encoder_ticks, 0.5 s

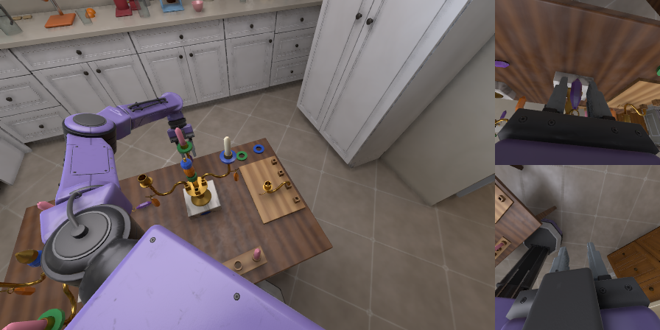R joints 101 60 101 87 -28 -145 63, 523 -359 407, 0 0 -100, 39 -92 0, 35. L joints 83 66 68 58 -22 -109 -110, 440 498 112, -33 -39 -86, 76 -65 1, 35. Torso joints 759. Base. Head 29 54. Camera 114 35 745, 51 28 -81, 48 -88 0
3199,2730,3199,3040,1735,401,2767,35,2997,2794,2821,2707,1794,810,797,35,759,0,0,2048,2373,2666

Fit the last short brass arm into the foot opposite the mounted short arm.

3200,2731,3199,3041,1735,401,2768,35,3041,2753,2817,2605,1853,706,834,35,759,0,0,2048,2372,2666
